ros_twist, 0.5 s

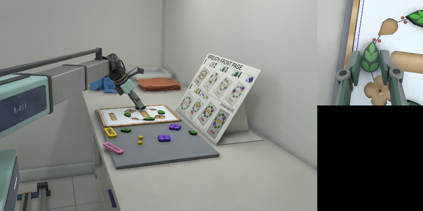R 596 818 45, 56 9 -82, 16 -99 0, 28. Base. Camera 253 -558 476, 29 91 -30, 95 -30 2

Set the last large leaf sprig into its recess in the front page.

twist: {linear: {x: 0.000, y: 0.000, z: -0.014}, angular: {x: 0.00, y: 0.00, z: 0.00}}
gripper: {position: 0.025}
cmd_vel: {linear: {x: 0.000, y: 0.000}, angular: {z: 0.000}}
